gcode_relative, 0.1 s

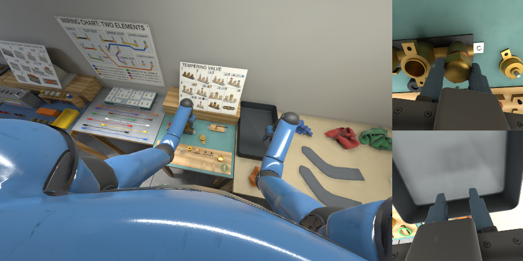R 530 -361 142, 0 0 -100, 0 -100 0, 36. L 578 160 81, 0 0 -100, -27 -96 0, 39. Base. Head 11 60. Camera 95 12 882, 49 9 -87, 19 -98 0

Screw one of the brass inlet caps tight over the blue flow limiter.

T2 G91 G1 X0.0 Y0.0 Z0.0 A0.0 B-0.1 C-11.4 S30.5
